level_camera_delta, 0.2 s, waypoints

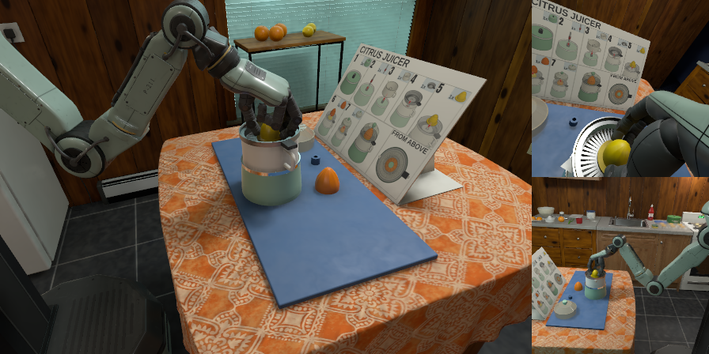R -4 289 637, 3 98 21, 99 -1 -13, 37, tips 19 28 148, 31 81 150, 8 87 150, -14 52 68. Camera 460, -2 54 84, 100 4 0

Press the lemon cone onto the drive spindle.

R499501500500501501503t500498500i500501500m500501500r500500500
